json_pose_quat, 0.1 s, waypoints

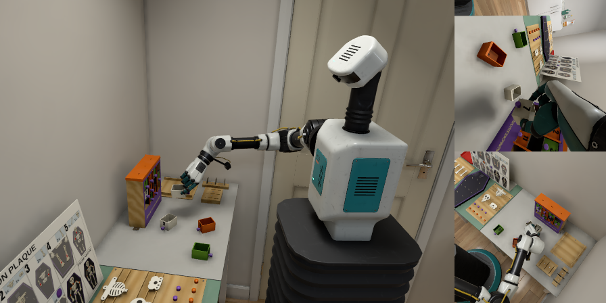R 469 -428 142, 63 -15 -76, 11 99 -10, 25, tips 15 20 124, 16 73 125, 6 45 63, -10 42 56, -22 42 51. Base. Camera 391 795 831, -7 -92 -39, -100 5 5
{"arm": {"position": [0.469, -0.428, 0.142], "rotation": [0.340, 0.036, 0.937, -0.067], "gripper": 0.025, "thumb": [0.015, 0.020, 0.124], "index": [0.016, 0.073, 0.125], "middle": [0.006, 0.045, 0.063], "ring": [-0.010, 0.042, 0.056], "little": [-0.022, 0.042, 0.051]}, "base": [0.000, 0.000, 0.000]}

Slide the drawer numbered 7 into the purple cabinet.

{"arm": {"position": [0.518, -0.465, 0.156], "rotation": [0.390, 0.017, 0.920, -0.010], "gripper": 0.010, "thumb": [0.016, 0.036, 0.121], "index": [0.017, 0.058, 0.122], "middle": [0.007, 0.045, 0.063], "ring": [-0.010, 0.043, 0.056]}, "base": [0.000, -0.001, 0.000]}
